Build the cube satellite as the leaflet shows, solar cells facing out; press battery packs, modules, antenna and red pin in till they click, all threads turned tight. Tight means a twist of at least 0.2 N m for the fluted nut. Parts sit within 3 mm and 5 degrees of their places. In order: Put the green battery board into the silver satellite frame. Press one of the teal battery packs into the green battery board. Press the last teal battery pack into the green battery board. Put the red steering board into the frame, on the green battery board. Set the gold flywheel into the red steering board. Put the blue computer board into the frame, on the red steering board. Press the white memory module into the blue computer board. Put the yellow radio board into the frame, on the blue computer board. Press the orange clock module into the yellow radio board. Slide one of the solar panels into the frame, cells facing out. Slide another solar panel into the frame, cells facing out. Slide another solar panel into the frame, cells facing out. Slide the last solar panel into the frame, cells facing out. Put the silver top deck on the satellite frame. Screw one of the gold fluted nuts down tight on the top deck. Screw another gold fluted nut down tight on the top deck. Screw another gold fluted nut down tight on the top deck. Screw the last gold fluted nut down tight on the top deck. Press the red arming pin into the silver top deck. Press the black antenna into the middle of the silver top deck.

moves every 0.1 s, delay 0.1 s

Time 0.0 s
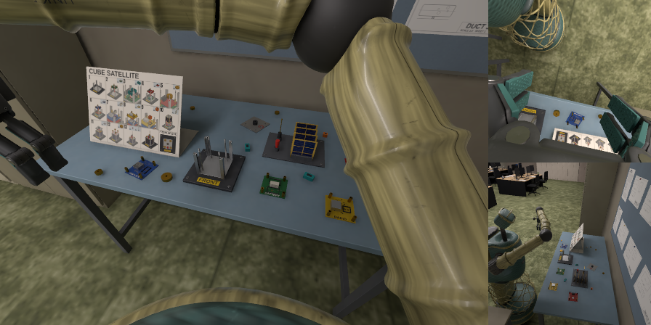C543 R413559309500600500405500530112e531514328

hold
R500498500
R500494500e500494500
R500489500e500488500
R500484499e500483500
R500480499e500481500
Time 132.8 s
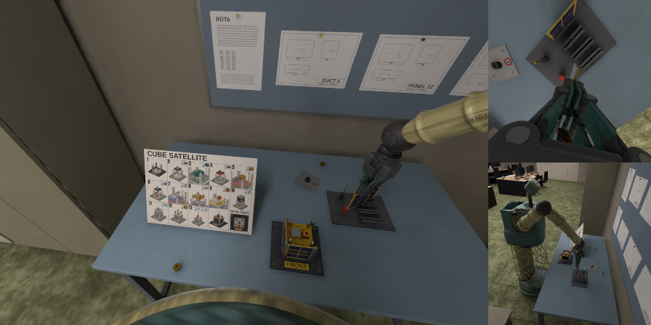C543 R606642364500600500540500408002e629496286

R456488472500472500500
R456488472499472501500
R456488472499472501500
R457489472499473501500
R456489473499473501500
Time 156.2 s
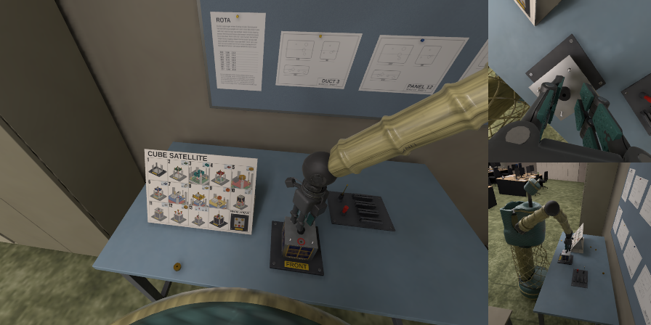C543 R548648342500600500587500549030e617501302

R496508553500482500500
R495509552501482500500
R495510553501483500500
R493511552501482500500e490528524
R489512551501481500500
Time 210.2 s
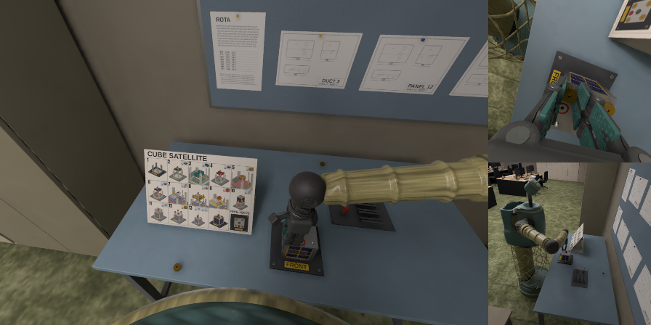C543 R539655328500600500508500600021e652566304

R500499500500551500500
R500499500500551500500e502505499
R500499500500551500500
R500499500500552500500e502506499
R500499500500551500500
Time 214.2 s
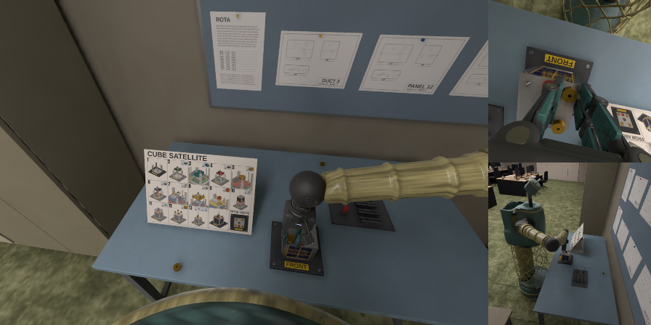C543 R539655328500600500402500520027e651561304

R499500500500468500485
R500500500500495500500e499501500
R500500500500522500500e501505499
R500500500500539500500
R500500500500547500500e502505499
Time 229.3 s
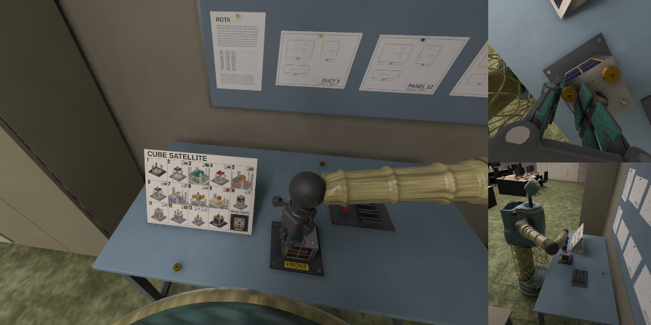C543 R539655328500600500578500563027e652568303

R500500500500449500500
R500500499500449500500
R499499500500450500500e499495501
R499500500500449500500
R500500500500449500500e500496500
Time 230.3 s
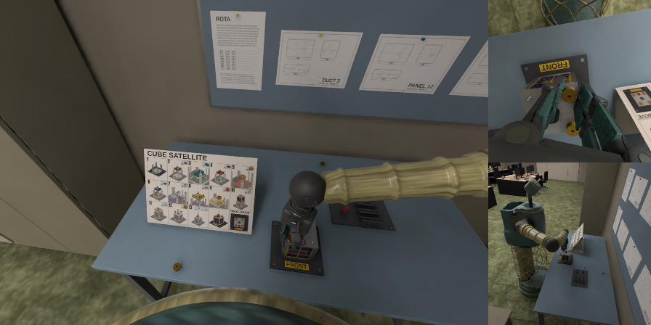C543 R539655328500600500412500548027e651562304

R500500500500450500500e498496501
R499500500500457500500
R499500500500468500485
R500500500500495500500e500501500
R500500500500522500500e502504499
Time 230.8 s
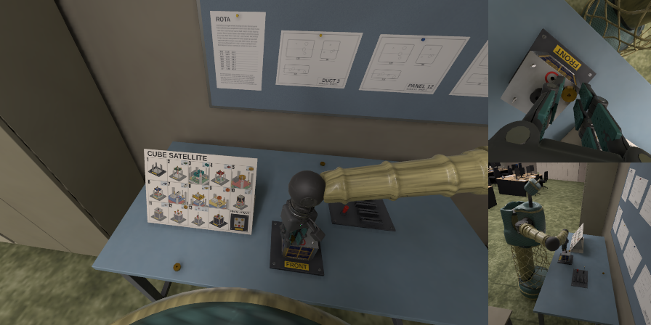C543 R539655328500600500403500476026e650559304

R500500500500539500500
R500500500500548500500e501505499
R500500500500551500500
R500500500500552500490e500506500
R500500500500551500500
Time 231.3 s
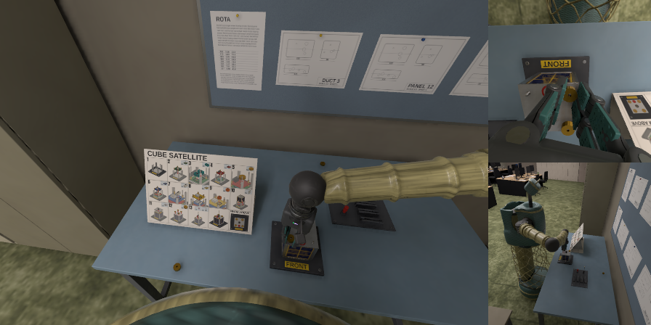C543 R539655328500600500415500553020e651561304

R500499500500551500500e502505499
R500499500500551500500
R500499500500551500500e501507499
R500499500500551500500
R500499500500552500500e502506499
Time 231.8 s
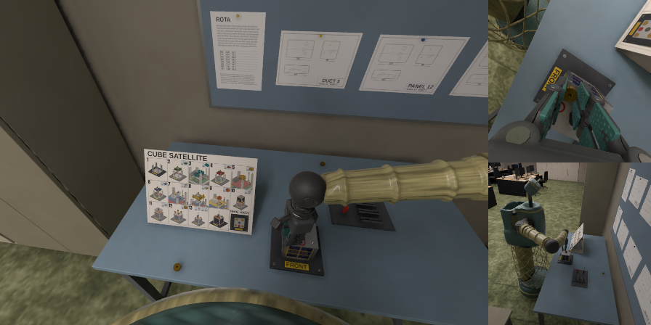C543 R539655328500600500497500600020e652564304

R500499500500552500500
R500499500500551500500e502505499
R500499500500550500500
R500499500500550500500e501507499
R500499500500552500500
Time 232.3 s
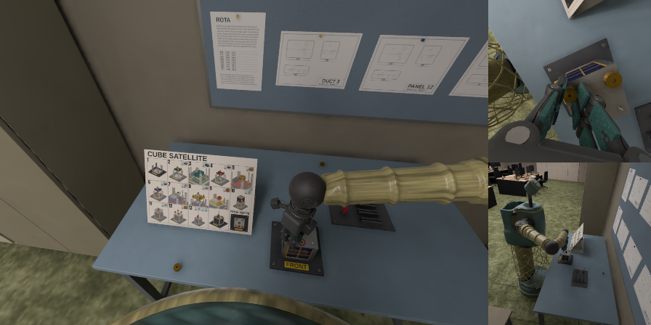C543 R539655328500600500581500558020e652568303

R500499500500552500500
R500499500500552500500e502505499
R500500500500551500500
R500500500500552500500e502506499
R500500500500552500500
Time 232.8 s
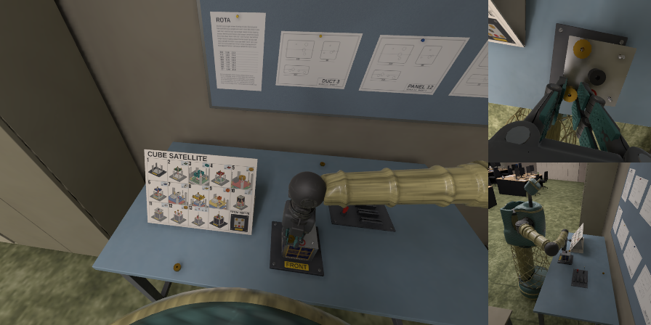C543 R539655328500600500597500474020e653571303

R500500500500551500490e501508499
R500500500500544500500
R499500499500536500500
R499500500500521500500
hold
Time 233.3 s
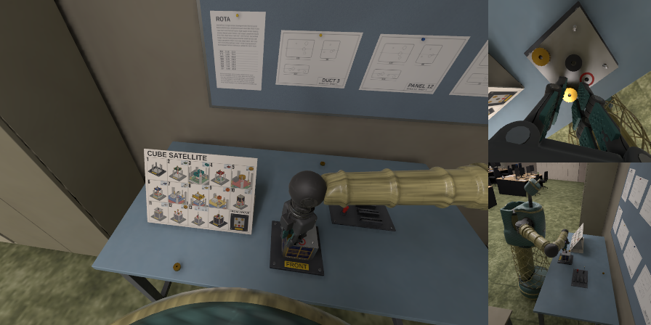C543 R539654328500600500544500410020e654573303

R500500500
hold
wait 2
R500500500500510500500
R500500500500518500500e499505500
R500500500500514500500
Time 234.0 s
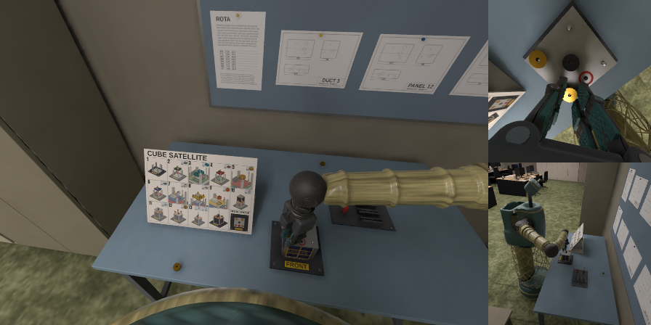C543 R539654328500600500534500406020e654573302

hold
hold
R500500500500501500510
R500500500500501500507
hold
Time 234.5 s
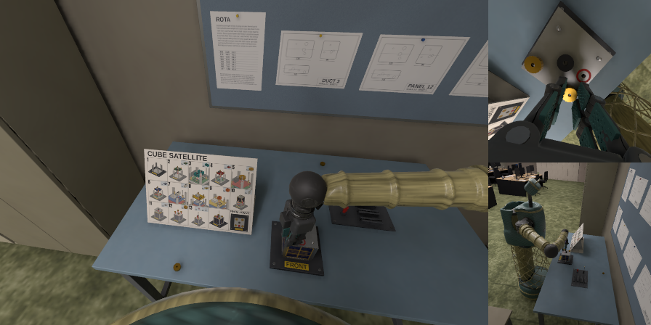C543 R539655328500600500523500403024e654575302

hold
R498498500
R495491500500497499500
R489485499500493499500
R473492497500482500500
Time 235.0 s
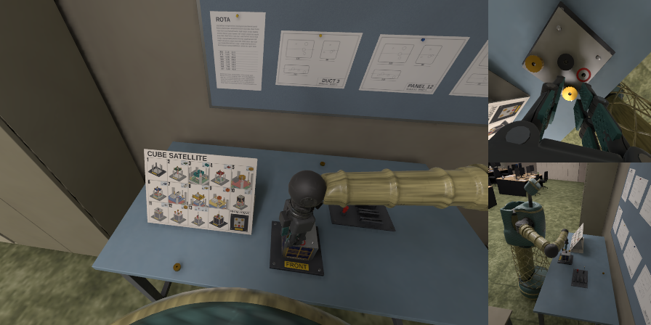C543 R538653328500600500524500403027e653574303

R458502495499472500520e466503535
R451508495499468500500e457508540
R450511495500466500500e454507539
R451512494501466500500e453507536
R451512494500467501500
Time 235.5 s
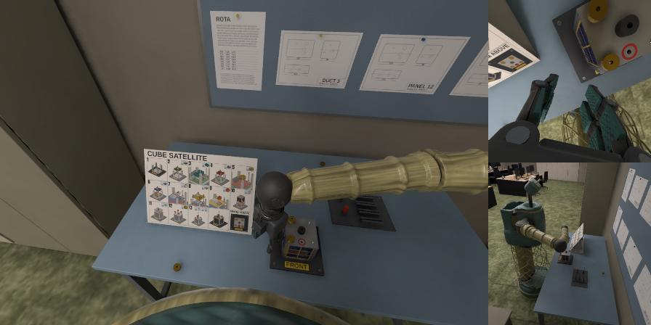C543 R516654325501600500569499427047e634574321

R450512494500466501500
R450512494500466501500
R450512494500466501500e448509525
R451511495500467501500e449509521
R451512494500467501500e446507519
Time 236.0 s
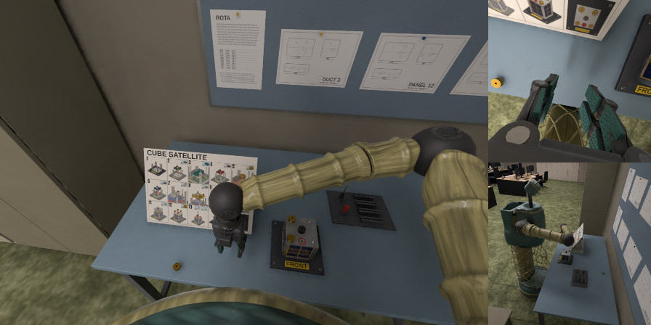C543 R492659323501600500597499478047e605576337

R451513494501467501500
R450512494501466501500
R451512494500466500500
R454512495500469500500e451509507
R457512496500471501500e456512504
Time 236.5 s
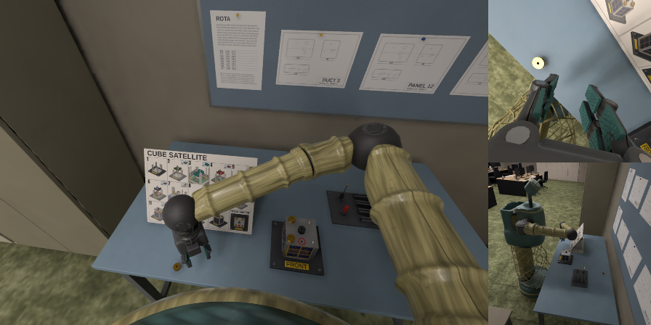C543 R462668319501600500588499548047e574580346

R465511496500476502500
R476509497500483501500
R486506499501490501500
R494505500501496501500
R498503500
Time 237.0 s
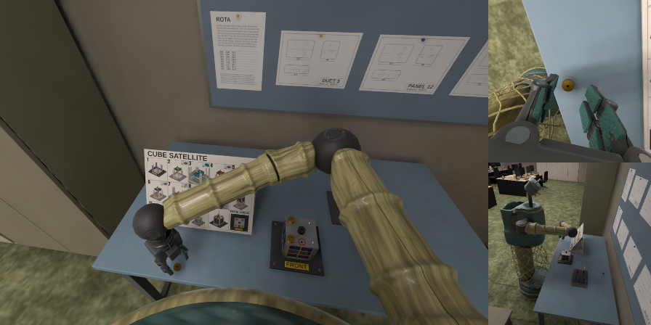C543 R445674317500600500563500578047e556584347

hold
R500499500500500500500
hold
R500501500500500500486
R501508499
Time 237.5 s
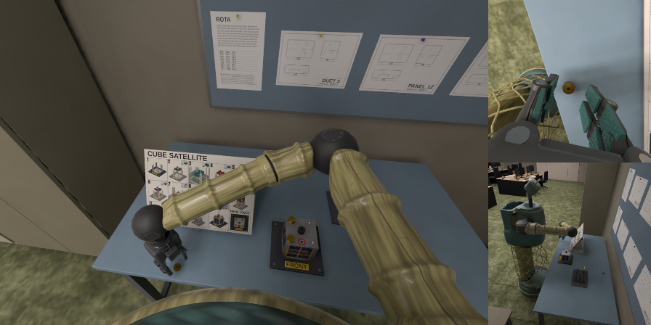C543 R444674317500600500562500579047e556584347

R502514498
R502516498
R501516498
R501513499
R500510500
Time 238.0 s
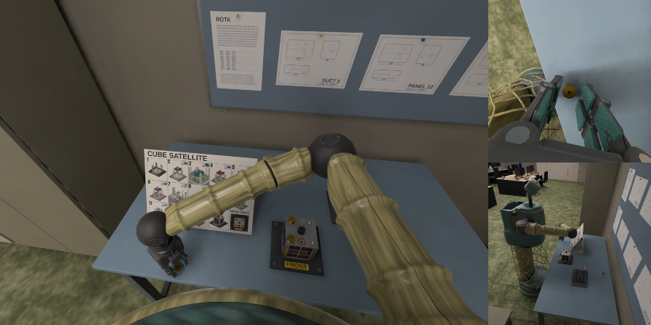C543 R445680317500600500562500578033e555588347

hold
hold
R500500500499500500478
hold
hold
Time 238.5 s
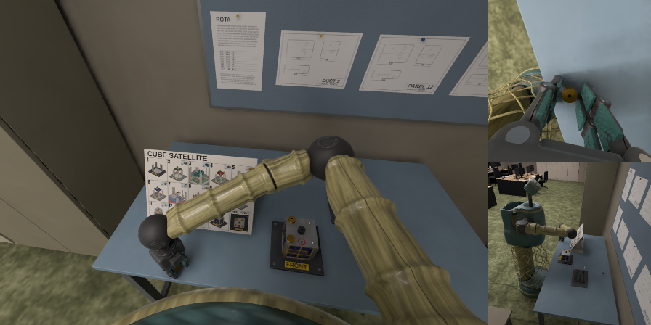C543 R445684317500600500562500579033e555590347

hold
hold
hold
R506490500501496500500
R515481499501491500500
R530479498500483500500
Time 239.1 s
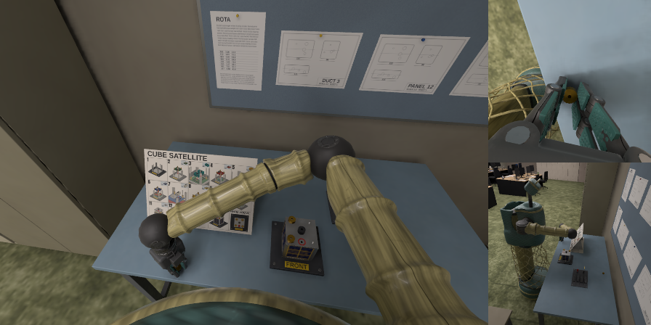C543 R446682317500600500560500580020e556588347

R542480499499474500500
R549481499499470500500e549478496
R551483498499469500500e550478492
R552484499500468499500e549476490
R551484499500469499500
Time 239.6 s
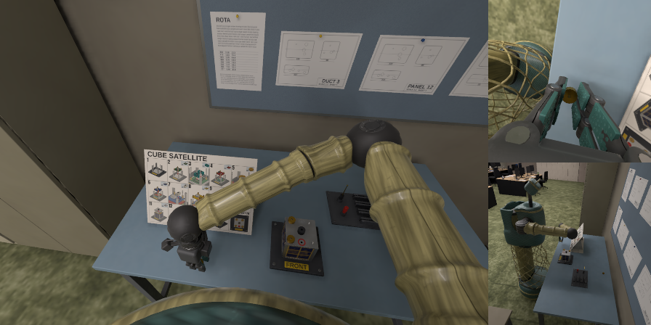C543 R469671316499600500517500599020e579575345

R552484499500468499500
R552486498499468499500
R551484499499469499500
R551484500500469499500e552478474
R551484500500469499500
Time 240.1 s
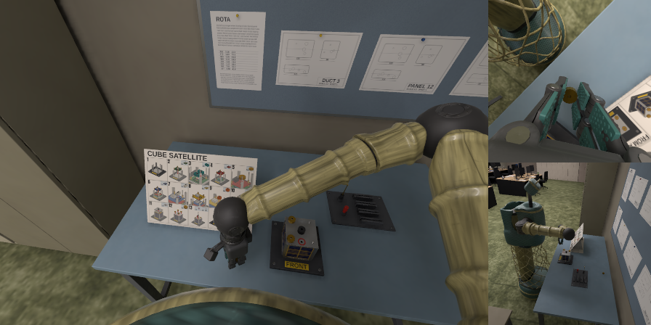C543 R494664315500600500463500593020e607561335

R552484501500468499500
R551484503500468499500
R551484505499468499500e551483458
R551485507499469499500e550487455
R551485509500469499500e547487452
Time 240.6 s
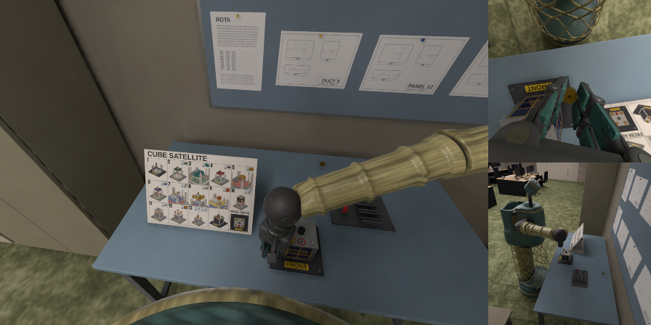C543 R525654316500600500413500550020e636550315

R550485513500469499500e542489452
R546486517500470499500
R539493516500475499500
R530500513500481499500
R518505508500489499500
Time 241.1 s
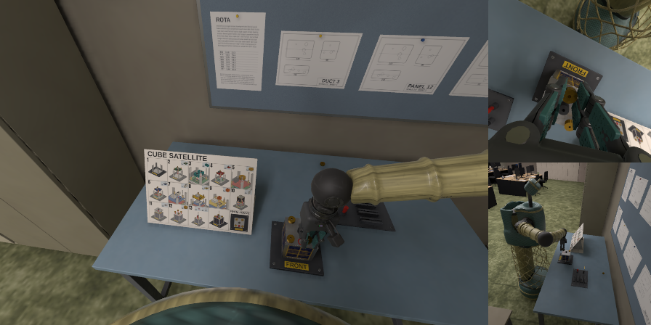C543 R551647323500600500400500496020e658546291

R508508504500495499500
R502508501
R499505501
R499503500
hold
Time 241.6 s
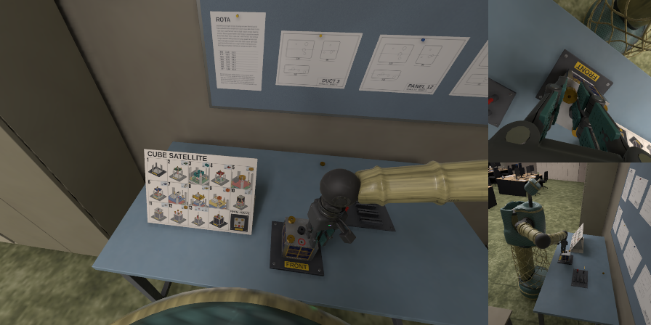C543 R556651326501600500401501485020e660547288

hold
hold
R499503500
R499506500500499501500
R499506500
R500505500
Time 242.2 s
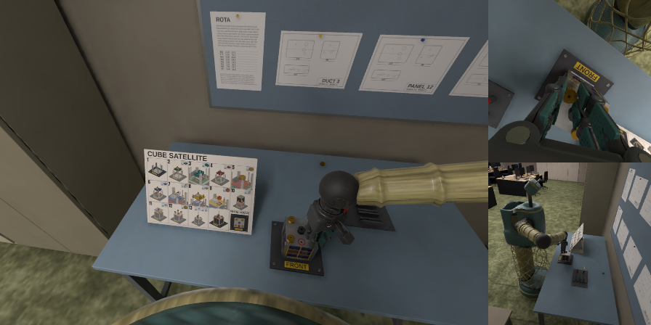C543 R556652325500600500401500485020e660549288

R499505500
R499505500500503500500e500506502
R500503500500514500500e501506500
R500501500500527500500
R499500500500540500500e501504500
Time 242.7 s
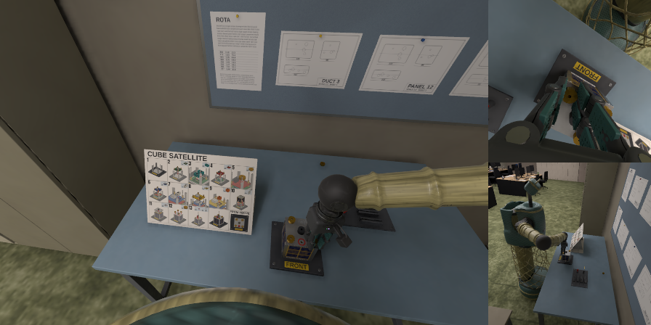C543 R556655325500600500400500493020e660551289

R499500500500547500500
R500500500500550500500
R500500500500551500500e501505499
R500500500500551500500
R500500500500552500500e502506499
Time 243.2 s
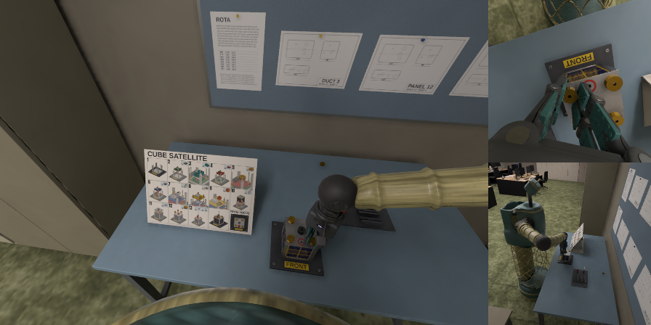C543 R556655325500600500431500572020e661552289

R500500500500552500500
R500500500500551500500
R500500500500551500500e502505499
R500500500500551500500
R500500500500551500500e502505499
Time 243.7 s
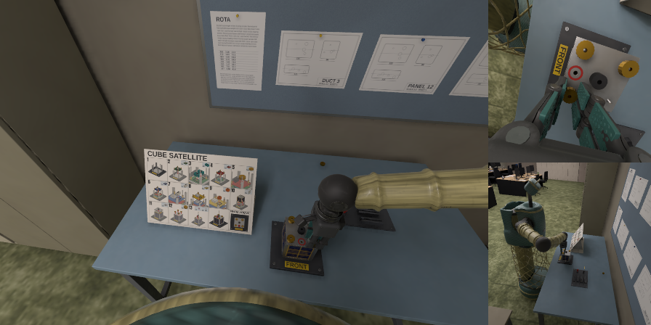C543 R556655325500600500513500599020e662555288

R500500500500551500500
R500500500500551500500e500505500
R500500500500550500500
R500500500500550500500e502505499
R500500500500552500500
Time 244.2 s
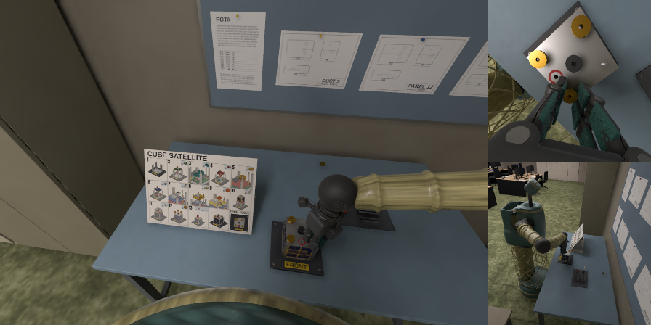C543 R556655325500600500593500536020e663557288

R500500500500551500500
R499500500500551500500e502506499
R499500500500551500500
R499500500500551500500
R499500500500549500500e502505499
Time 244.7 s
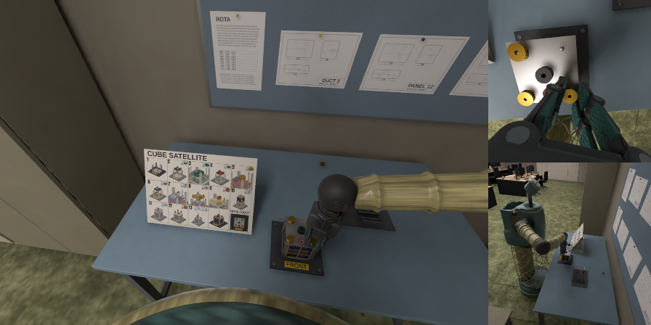C543 R556655325500600500581500442020e663559288

R499500500500543500500
R499500500500535500500
R499500500500519500500
R499499500500506500500
hold
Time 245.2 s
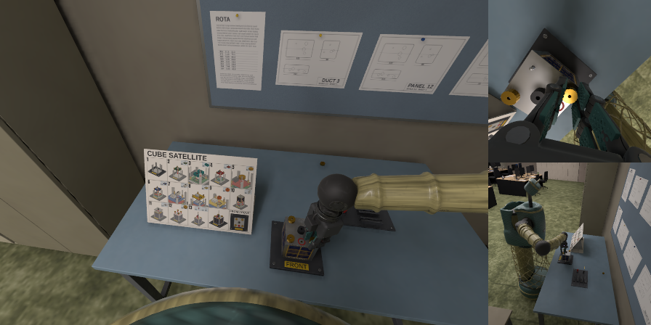C543 R556655325500600500525500403020e663561288

hold
R499499500500486500510
R499498500500471500507e500500500
R499498500500460500500
R500499500500453500500
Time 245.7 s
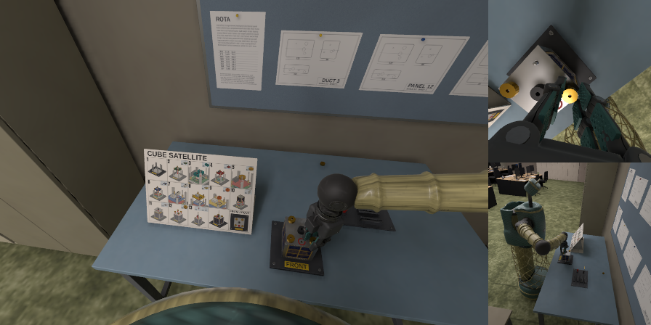C543 R556655325500600500545500410028e663560288

R500500500500450500500e501497499
R500500500500449500500
R500500500500449500500
R500499500500449500500e499496500
R500500500500449500500
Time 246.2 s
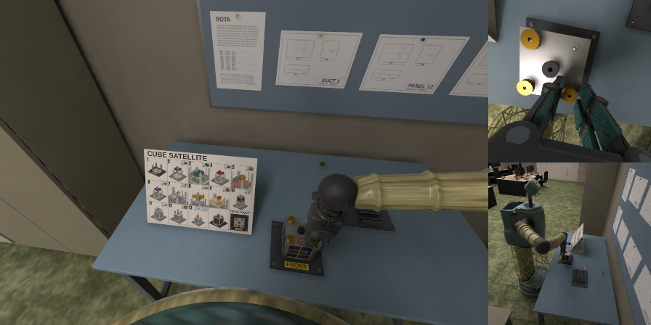C543 R556655325500600500597500474027e663558288

R500500500500449500500e498497501
R499500500500449500500
R499500500500449500500e500497500
R500500500500449500500
R500499500500449500500e499497500
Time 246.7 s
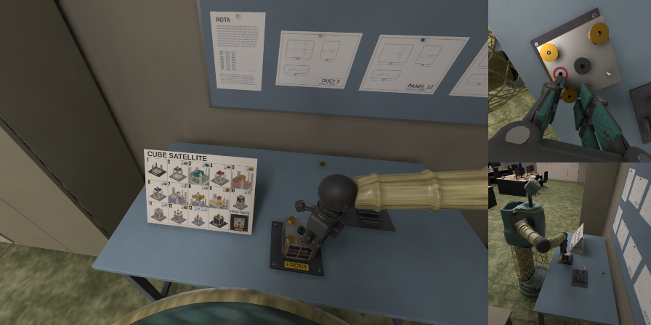C543 R556655325500600500568500573027e662556288

R500499500500450500500
R500500500500450500500
R499500500500449500500e497497502
R499500500500449500500
R500500500500449500500e498497501
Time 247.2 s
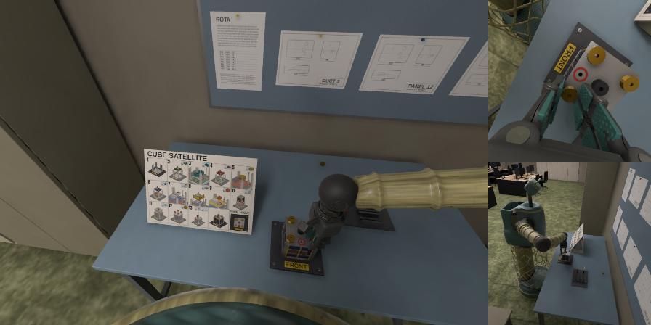C543 R556655325500600500487500599027e662554288

R500499500500450500500
R499500500500449500500e498497501
R499500500500449499500
R500500500500451499500e500498501
R500499500500457500500
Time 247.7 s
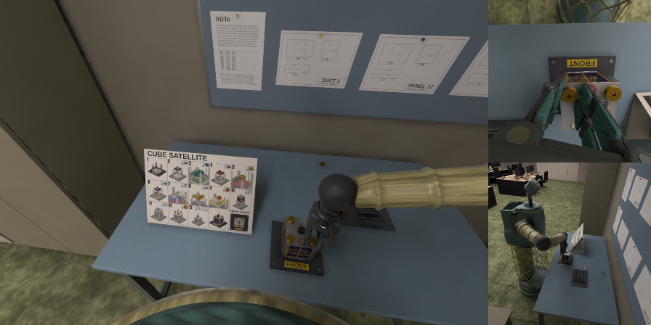C543 R556655325500600500406500535027e660551289

R500500499500469500485
R499500500500494500500
R499500500500522500500
R500499500500539500500e501504499
R500499500500548500500
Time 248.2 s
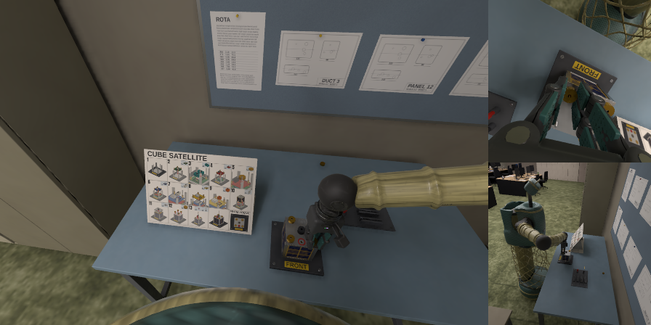C543 R556655325500600500400500506020e660551289

R500499500500551500491e502505499
R500499500500551500500
R500499500500550500500
R500499500500550500500e501504499
R500499500500551500500
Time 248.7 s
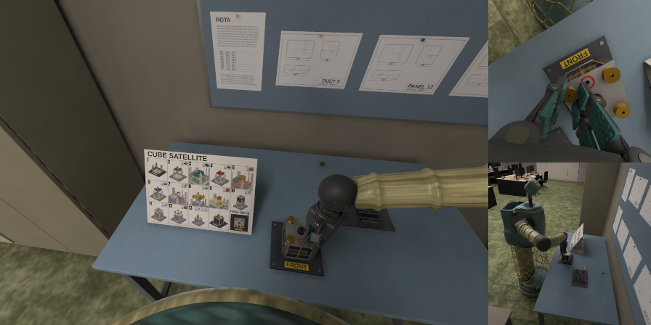C543 R556655325500600500447500585019e661553289

R500499500500551500500e501505499
R500499500500552500500
R500499500500551500500e501504499
R500499500500551500500
R500499500500551500500e501504499
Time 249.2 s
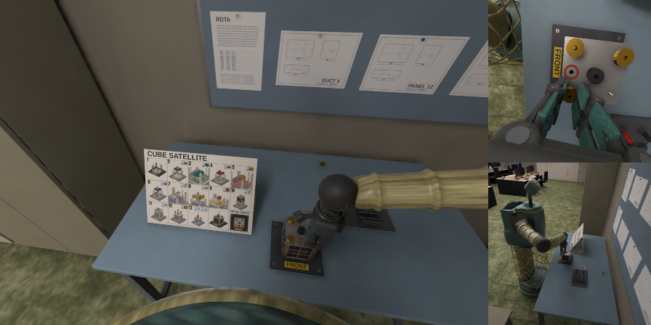C543 R556655325500600500541500591019e662555288

R500499500500551500500
R500499500500551500500e500504500
R500499500500551500500
R500499500500551500500e501505499
R499499500500552500500
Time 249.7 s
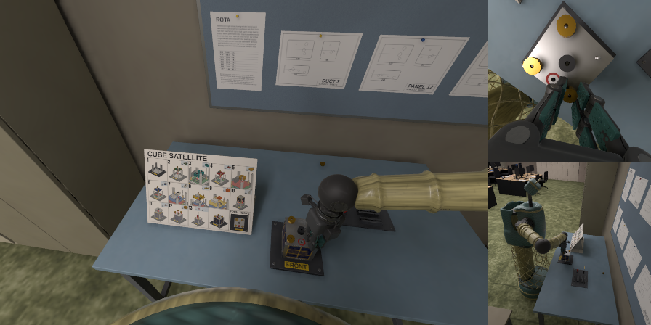C543 R556655325500600500598500517019e663558288

R499499500500552500500
R499499500500550500500e502505499
R499499500500550500500
R499499500500550500500
R499499500500544500500e501504500
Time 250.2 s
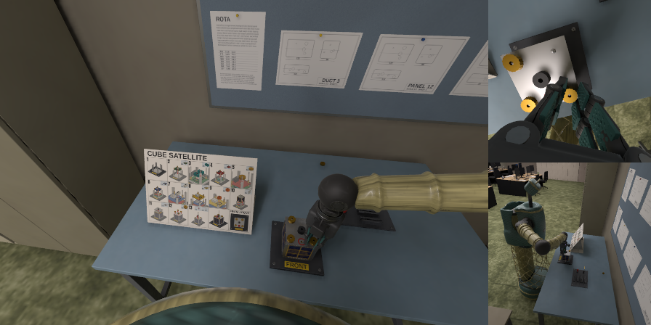C543 R556655325500600500569500428019e663560287

R499499500500533500500
R499499500500519500500
hold
hold
hold
